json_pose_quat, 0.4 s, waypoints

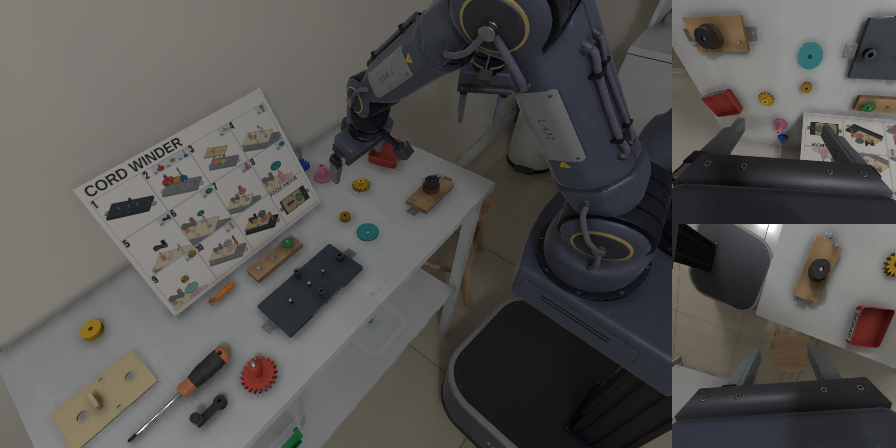R 418 -49 157, 0 -1 -100, 85 53 -1, 66. L 501 258 165, 38 -13 -92, 3 99 -13, 110. Base. Camera 5 697 696, 55 -40 -74, -66 -75 -8
{"right": {"position": [0.418, -0.049, 0.157], "rotation": [0.000, 0.486, 0.874, -0.003], "gripper": 0.066}, "left": {"position": [0.501, 0.258, 0.165], "rotation": [0.191, 0.000, 0.979, -0.067], "gripper": 0.110}, "base": [0.000, 0.000, 0.000]}

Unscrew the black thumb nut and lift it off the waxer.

{"right": {"position": [0.422, 0.034, 0.114], "rotation": [0.001, 0.755, 0.655, 0.000], "gripper": 0.054}, "left": {"position": [0.480, 0.302, 0.163], "rotation": [0.052, -0.001, 0.998, -0.020]}, "base": [0.000, 0.000, -0.001]}
